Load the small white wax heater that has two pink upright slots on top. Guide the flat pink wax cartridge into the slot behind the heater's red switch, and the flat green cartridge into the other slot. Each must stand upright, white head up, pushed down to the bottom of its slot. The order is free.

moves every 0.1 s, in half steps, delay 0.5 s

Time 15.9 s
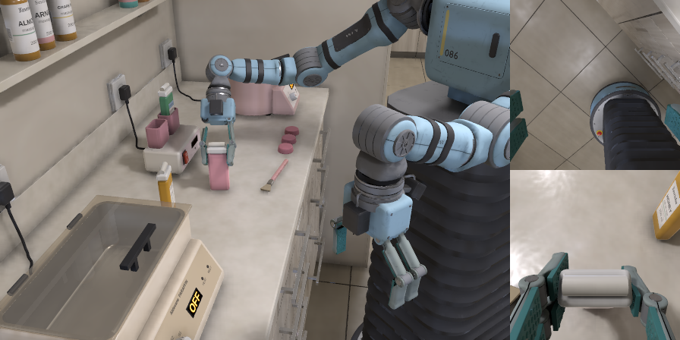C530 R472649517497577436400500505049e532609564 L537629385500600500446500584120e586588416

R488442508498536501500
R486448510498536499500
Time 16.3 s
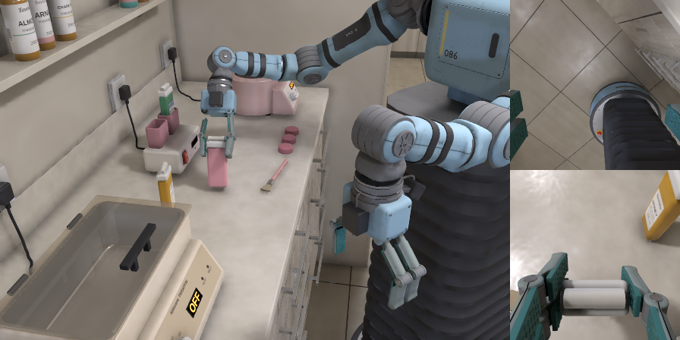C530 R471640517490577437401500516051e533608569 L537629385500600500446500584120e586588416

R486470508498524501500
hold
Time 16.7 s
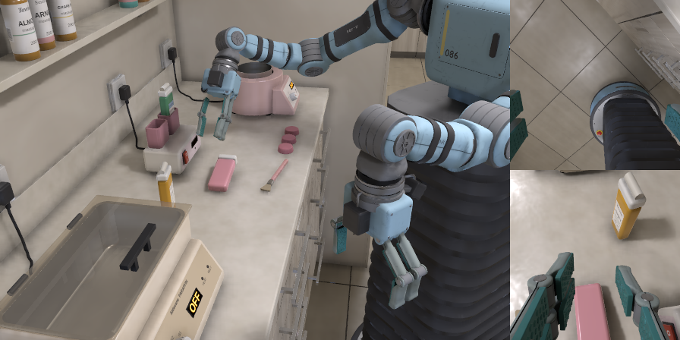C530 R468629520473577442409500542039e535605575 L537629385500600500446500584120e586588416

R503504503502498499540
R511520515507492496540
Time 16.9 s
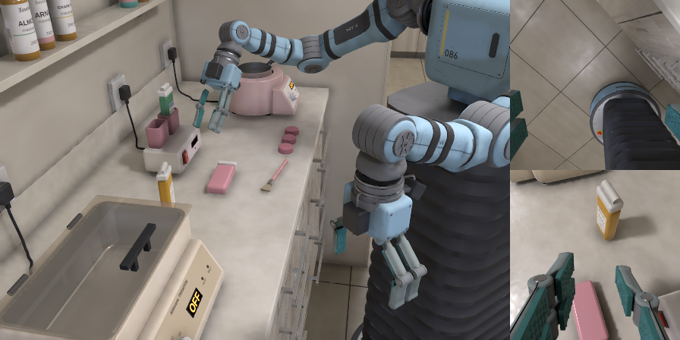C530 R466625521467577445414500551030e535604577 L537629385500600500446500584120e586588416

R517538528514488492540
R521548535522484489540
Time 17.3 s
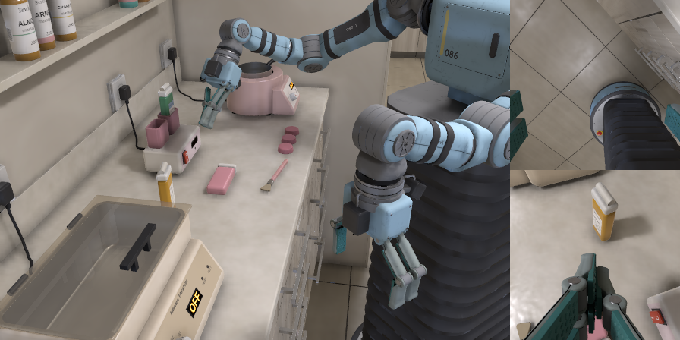C530 R466626521467577445414500551000e535604577 L537629385500600500446500584120e586588416

R521548533530478489500
R521548533529480491500
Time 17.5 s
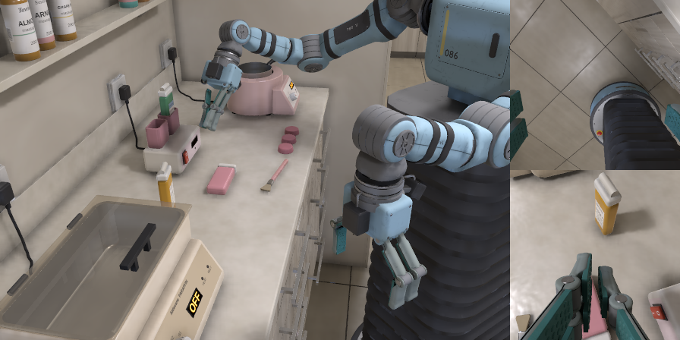C530 R468630524472581448412500547023e535604577 L537629385500600500446500584120e586588416

R519550530527480492500
R516546526523484493500
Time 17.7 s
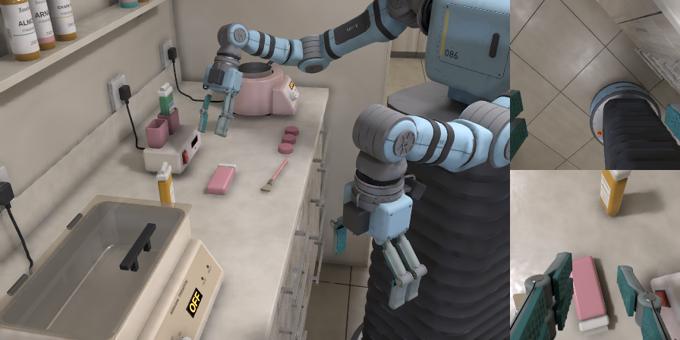C530 R470635528479586453409500541062e535604576 L537629385500600500446500584120e586588416

R512538519517490495500
R507522510510494499500
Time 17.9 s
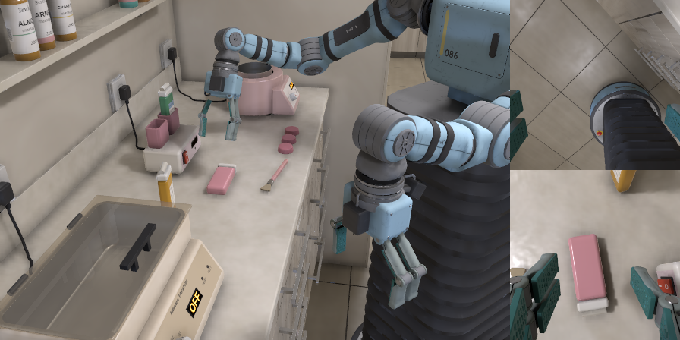C530 R472641532486591461406500533068e534605573 L537629385500600500446500584120e586588416

R502506501504498501500
hold
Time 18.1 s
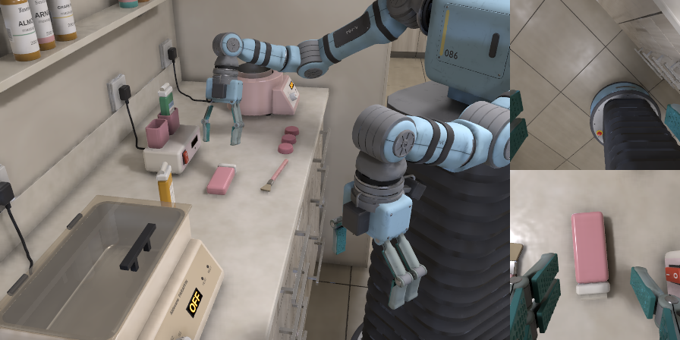C530 R474646535492595469403500526067e534607571 L537629385500600500446500584120e586588416

hold
R498524494
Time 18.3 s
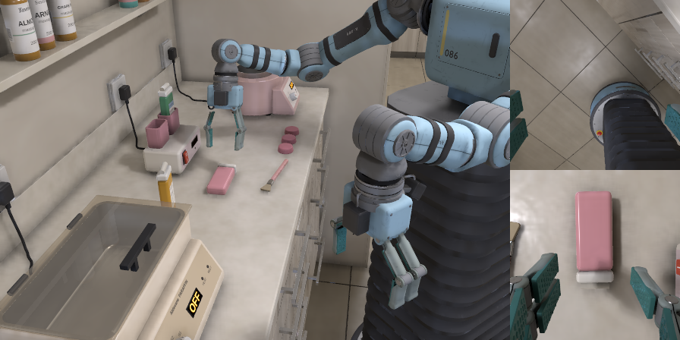C530 R476650537495597474402501522067e534608570 L537629385500600500446500584120e586588416

R495550491
R496560489
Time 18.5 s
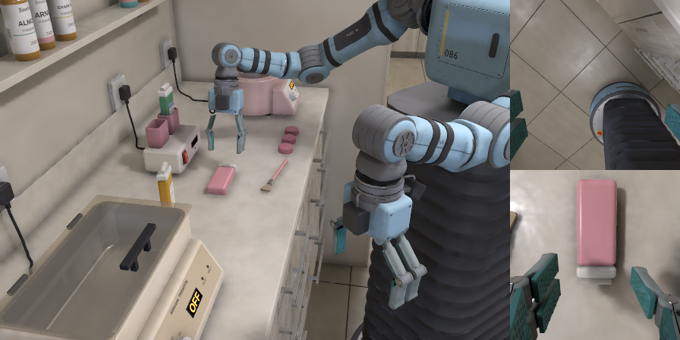C530 R476651537495597476402500520068e535609569 L537629385500600500446500584120e586588416

R496554489
R497544490
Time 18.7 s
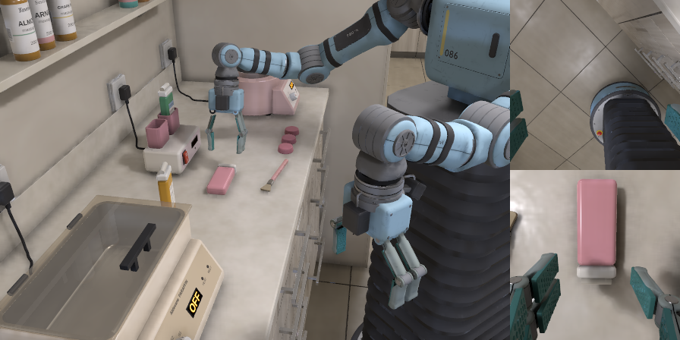C530 R476651537495597476402500521068e535609569 L537629385500600500446500584120e586588416

R500534492
R501518496
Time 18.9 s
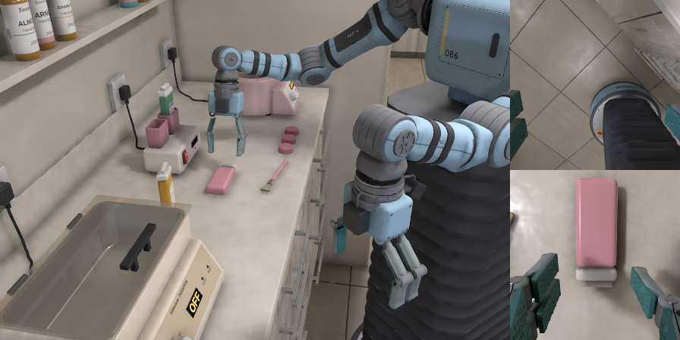C530 R475656536495597476402500521068e535610567 L537629385500600500446500584120e586588416

hold
R500500500
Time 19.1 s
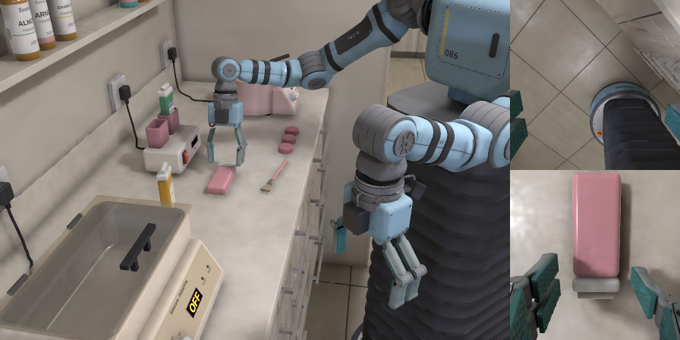C530 R475663535496597476402501521067e535612564 L537629385500600500446500584120e586588416

R500500500500500500460
R500500500500500500460
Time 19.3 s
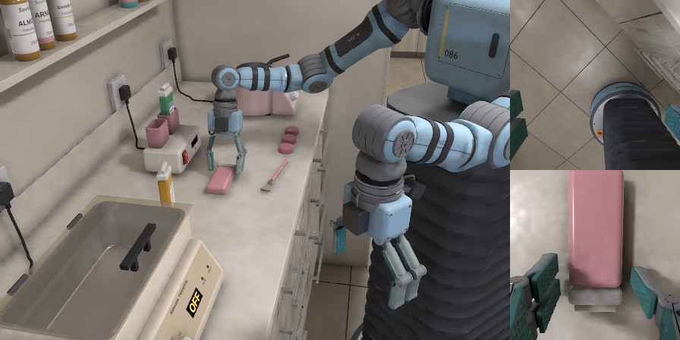C530 R475666534495597476402500521068e536613563 L537629385500600500446500584120e586588416

R500500500500500500460
R500500500500500500460
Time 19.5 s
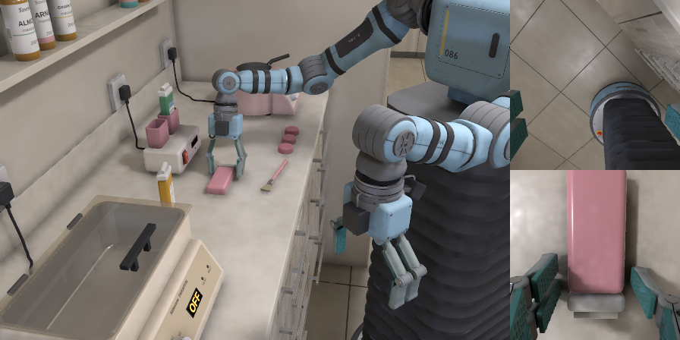C530 R475667534495597476402500521068e536614562 L537629385500600500446500584120e586588416

R500500500500500500490
R500500500500500500490
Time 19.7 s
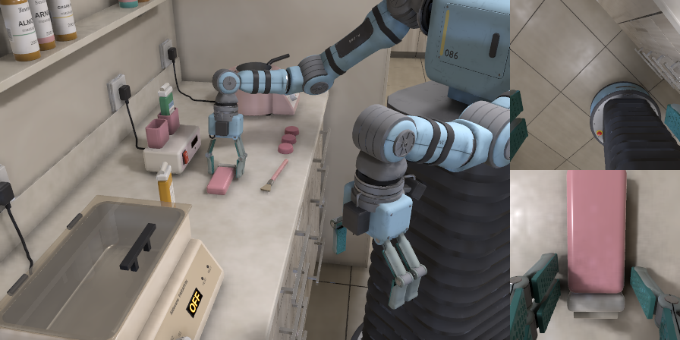C530 R475667534495597476402500521064e536614562 L537629385500600500446500584120e586588416

R500500500500500500490
hold
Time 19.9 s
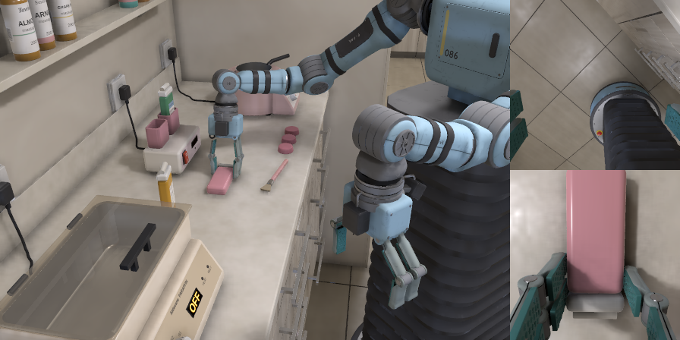C530 R475667534495597476402500521050e536614562 L537629385500600500446500584120e586588416

hold
hold
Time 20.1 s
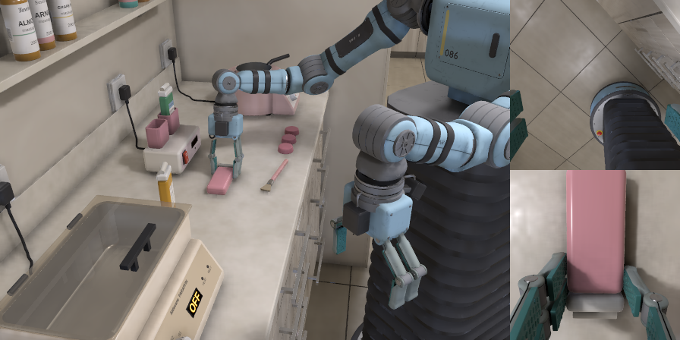C530 R475667534495597476402500521049e536614562 L537629385500600500446500584120e586588416

hold
R495474504503498503500
R489448505504494507500
R485442505508488514500
R481448506513482521500
R480454508516478524500
R480460508518478524500
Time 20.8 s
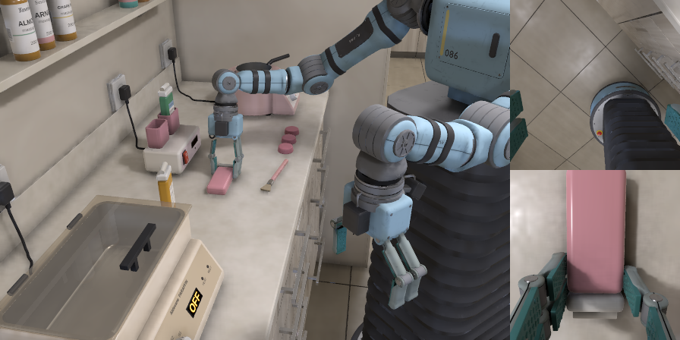C530 R474665534494597477402499520049e536613563 L537629385500600500446500584120e586588416

R479462506518478524500
R481464506518478526500
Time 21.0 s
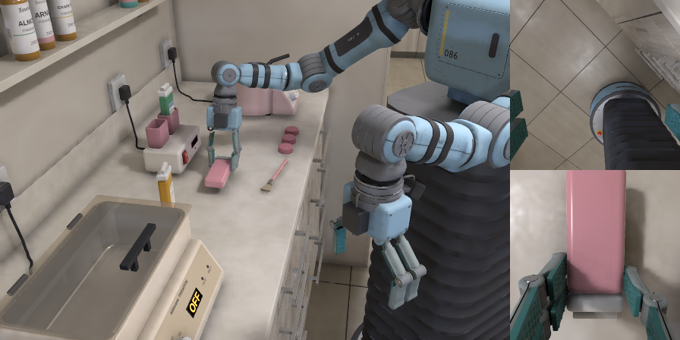C530 R473659535490597480402494516049e535612564 L537629385500600500446500584120e586588416

R481466506520478525500
R481468506520480523500
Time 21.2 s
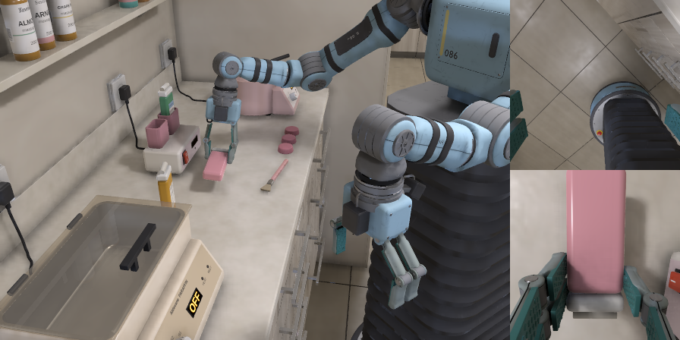C530 R470654536483597484402484507049e535612565 L537629385500600500446500584120e586588416

R483468505519480521500
R483470507522478523500
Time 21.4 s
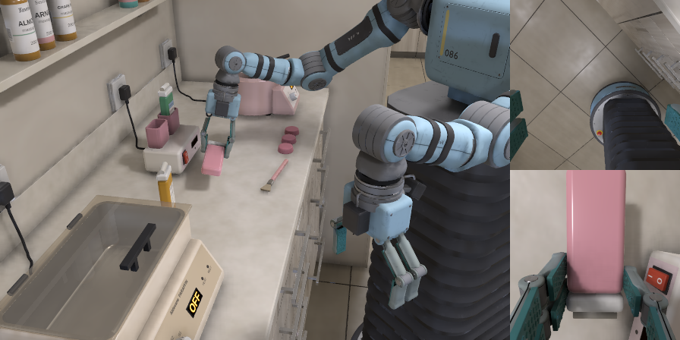C530 R468650537475596489403475498049e535612565 L537629385500600500446500584120e586588416

R483472507523478522500
R483472505523480520500
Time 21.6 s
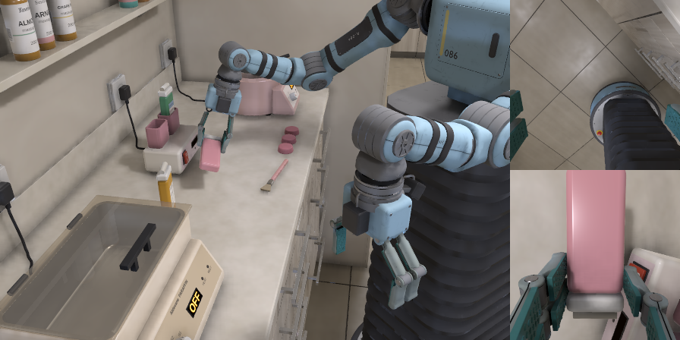C530 R466646537467594494407466488049e536612565 L537629385500600500446500584120e586588416

R481470506523482520500
R481470506525480522500
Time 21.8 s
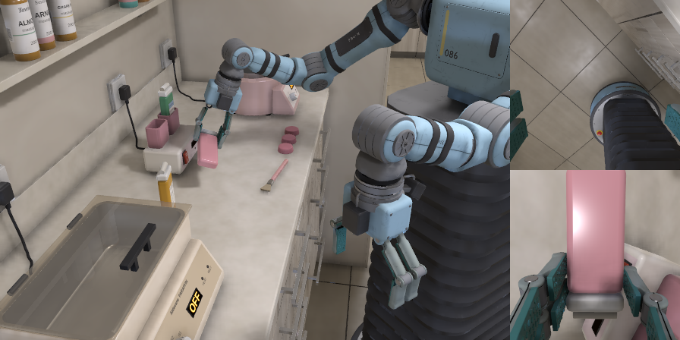C530 R464643538460591498411460478049e536613565 L537629385500600500446500584120e586588416

R481472506525480522500
R483474505525482520500
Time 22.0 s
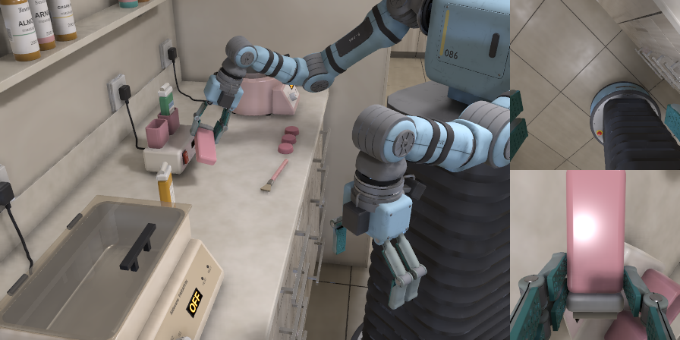C530 R462640539452588502417455467049e537614565 L537629385500600500446500584120e586588416

R483474507527482519500
R481472506527482519500
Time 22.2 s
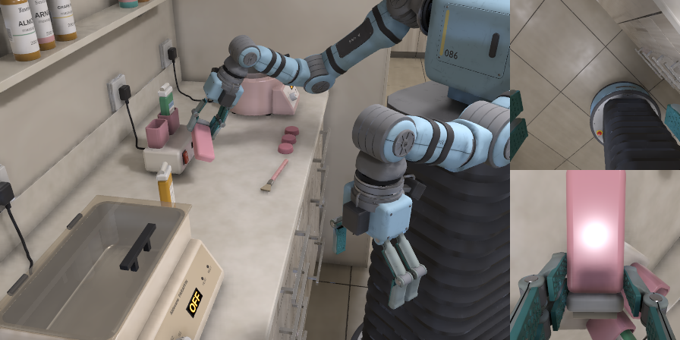C530 R460637540446584506423453457049e537614565 L537629385500600500446500584120e586588416

R481470506527482519500
R481472506529484518500
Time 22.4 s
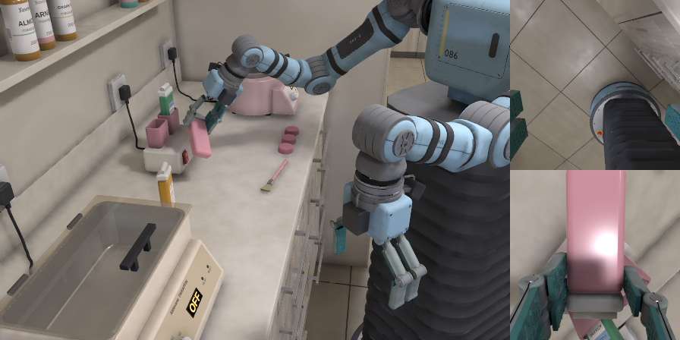C530 R458634540439578510430452447049e538615564 L537629385500600500446500584120e586588416

R481472508529484518500
R481472506529484518500
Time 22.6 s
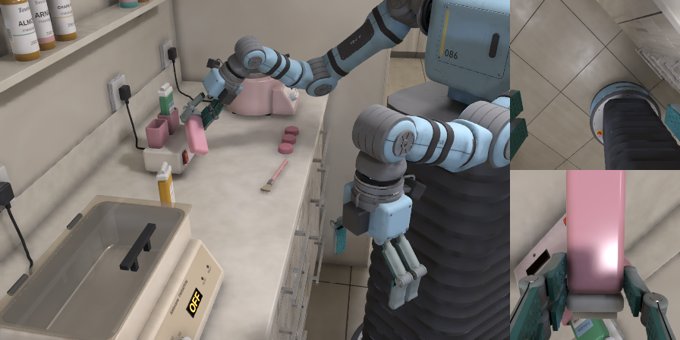C530 R456631541433573513438453437049e539616564 L537629385500600500446500584120e586588416

R479472506529484518500
R477472507529486518500
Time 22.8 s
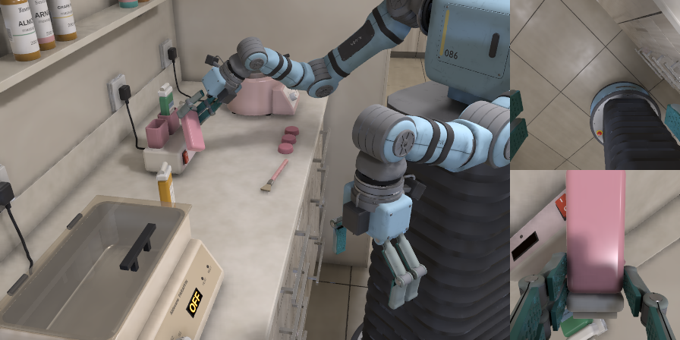C530 R454628542427567515445456429049e540617564 L537629385500600500446500584120e586588416

R478470509531488518500
R476470510532488517500
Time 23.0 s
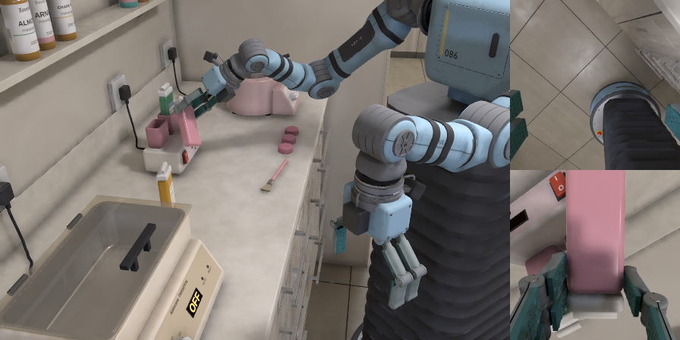C530 R451625542422560517452461421049e540617563 L537629385500600500446500584120e586588416

R471470509532488517500
R469470509531488518500
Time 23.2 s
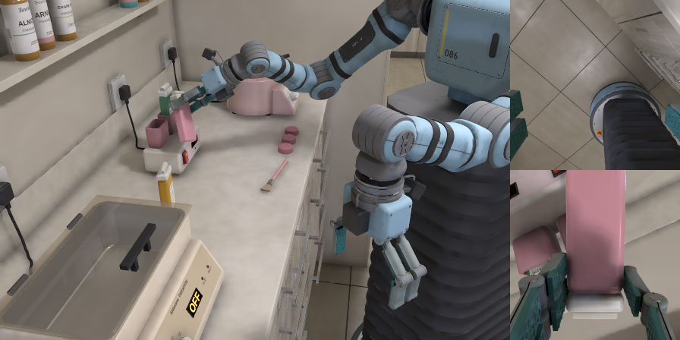C530 R449622543417553519460467414049e541618564 L537629385500600500446500584120e586588416

R466472512527490515500
R462476514525492513500
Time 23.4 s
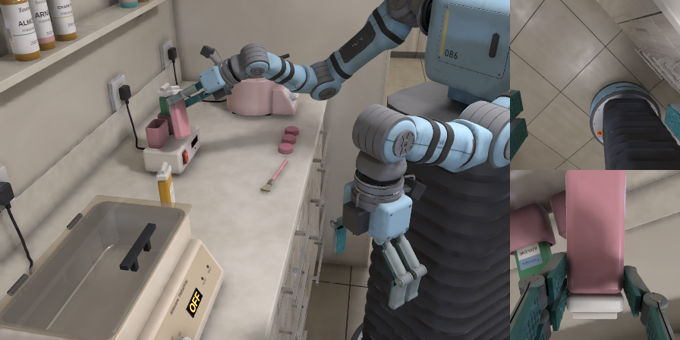C530 R446619544413545520466475409049e541618563 L537629385500600500446500584120e586588416

R459486515516496510500
R462498514506498505500
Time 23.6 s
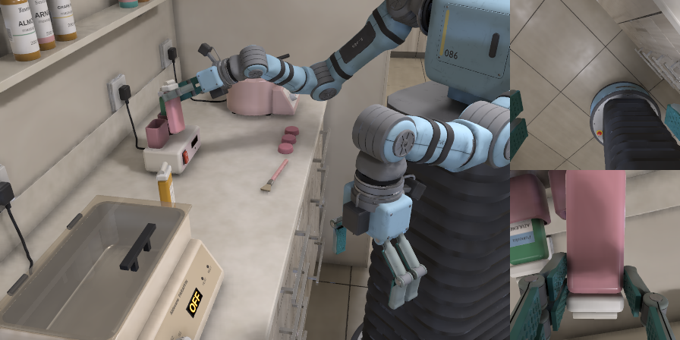C530 R443616545410537521472485405049e541618563 L537629385500600500446500584120e586588416

R477502507
hold
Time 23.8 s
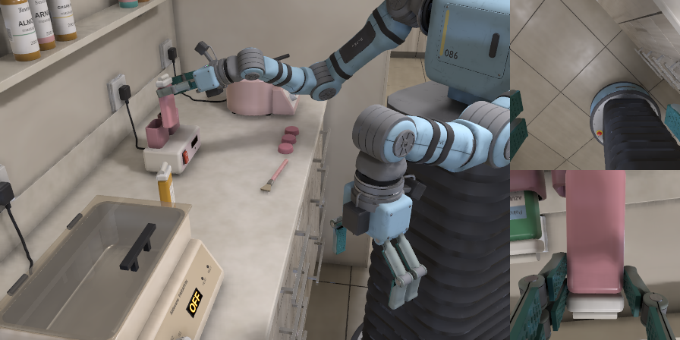C530 R439613546407530521476494403049e541618563 L537629385500600500446500584120e586588416

hold
hold
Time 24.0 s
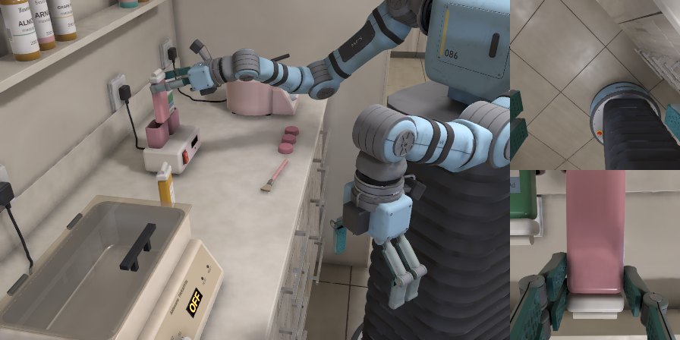C530 R434611548405525522478500403049e539617562 L537629385500600500446500584120e586588416

hold
hold
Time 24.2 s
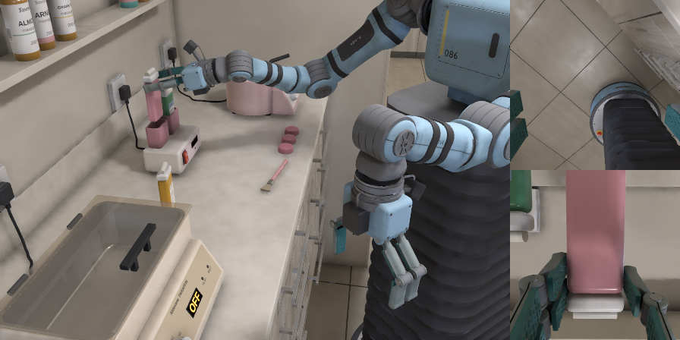C530 R431612549405524521478500402049e538616562 L537629385500600500446500584120e586588416

R500508500
R500516500
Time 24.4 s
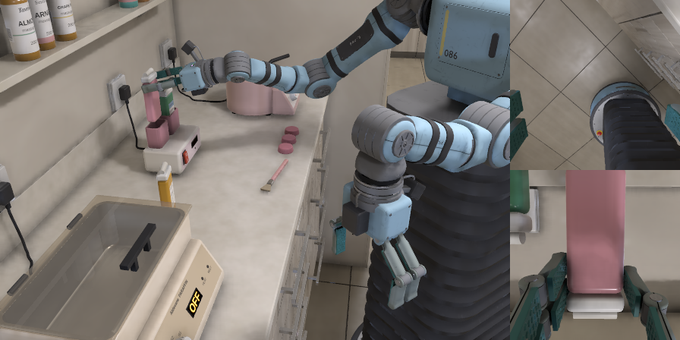C530 R431612549405524521478500402049e538616562 L537629385500600500446500584120e586588416

R502518499
R502518499501500498500
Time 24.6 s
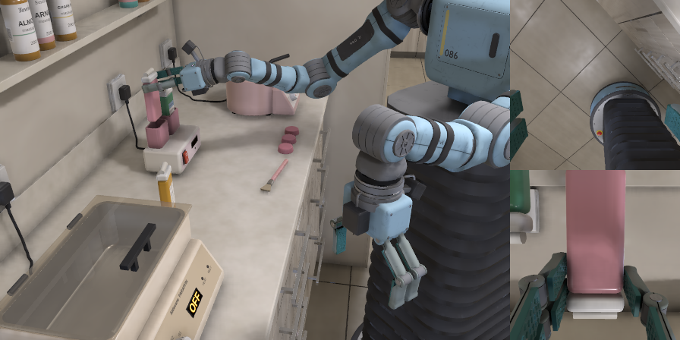C530 R431612549405524521478500402049e538616562 L537629385500600500446500584120e586588416

R502520499
R502522499500500500500
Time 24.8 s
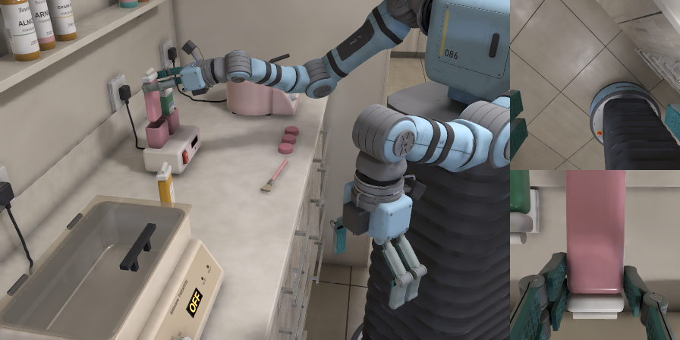C530 R431613549405524521478500402049e538616561 L537629385500600500446500584120e586588416

R502528499
R502536499
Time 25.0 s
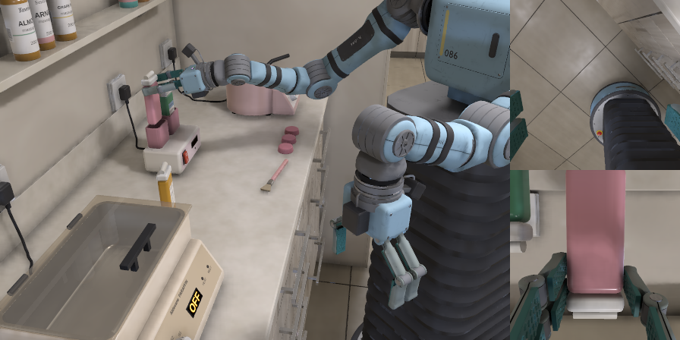C530 R431615549405524521478500402049e538617561 L537629385500600500446500584120e586588416

R502540499
R502542499
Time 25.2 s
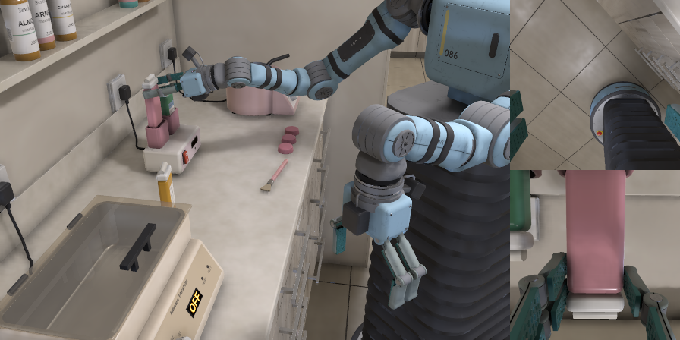C530 R431617549406525521478500402049e539617561 L537629385500600500446500584120e586588416

R502534499
R502522499
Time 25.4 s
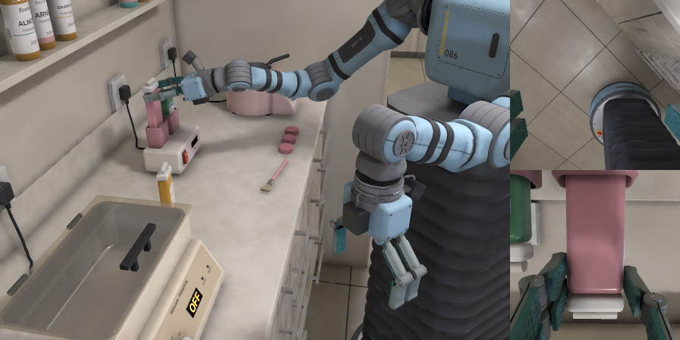C530 R431620549405525521478500402049e540618560 L537629385500600500446500584120e586588416

R502510499
hold
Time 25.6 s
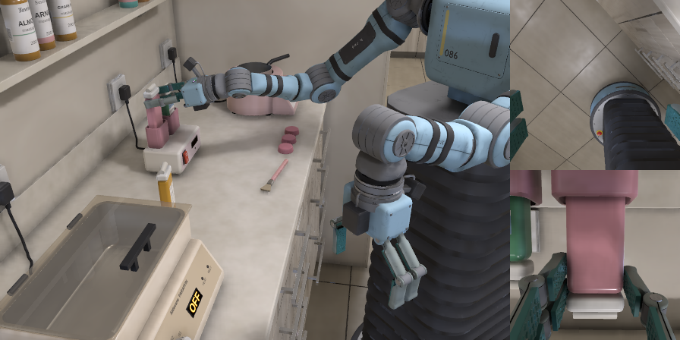C530 R431624549405524521478500402049e541619560 L537629385500600500446500584120e586588416

hold
hold
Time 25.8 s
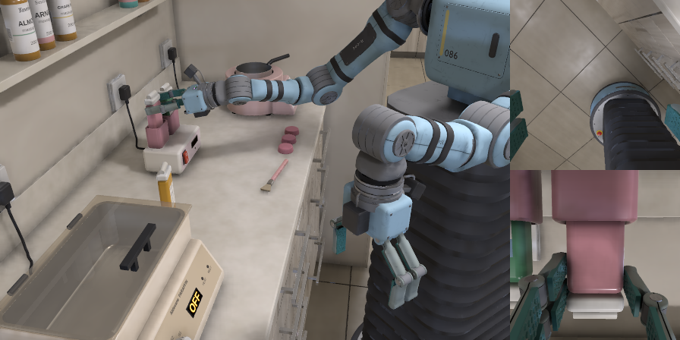C530 R431629549405524521478500402049e542620559 L537629385500600500446500584120e586588416

R499506502499500498513
hold
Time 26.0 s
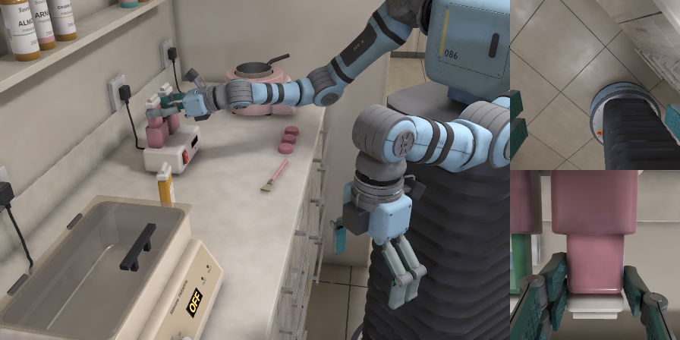C530 R431629549405524521478500402049e542621558 L537629385500600500446500584120e586588416

hold
R500498500
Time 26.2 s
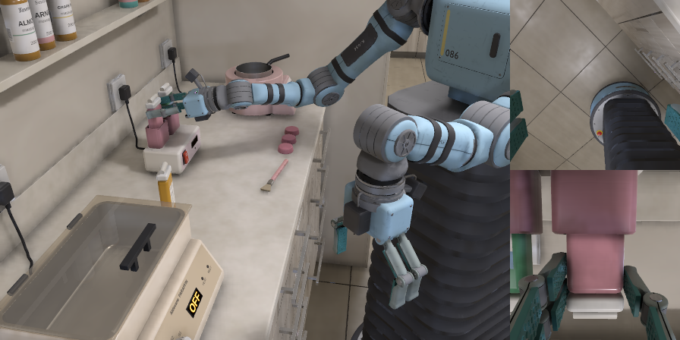C530 R432629548405524521478500402049e542621558 L538629385500600500446500584120e586588416

R506496498
R525486494
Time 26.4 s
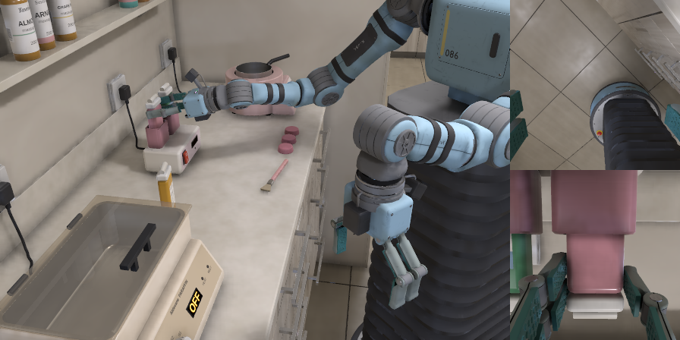C530 R432630549405524521478500402053e542621559 L537629385500600500446500584120e586588416

R549476489
R573468484
